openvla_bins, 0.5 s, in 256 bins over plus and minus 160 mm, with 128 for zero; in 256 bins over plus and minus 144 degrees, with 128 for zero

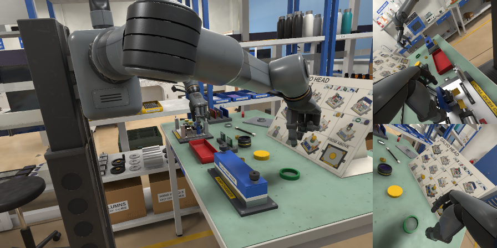R 318 41 655, 8 96 27, 76 -23 61, 23, tips 17 19 124, 26 73 125, 6 44 75, -13 40 67. L 53 -16 1118, 8 96 27, -37 -23 90, 42, tips 17 -7 124, 27 -86 125, 6 -44 75, -13 -40 66. Base. Camera 377, -8 -96 -28

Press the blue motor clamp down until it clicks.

128 128 128 128 128 128 60 128 128 128 128 128 128 128 128 128 128 128 128 127 123 127 128 128 128 107 128 127 128 128 130 128 128 128 128 128 128 128 128 128 128
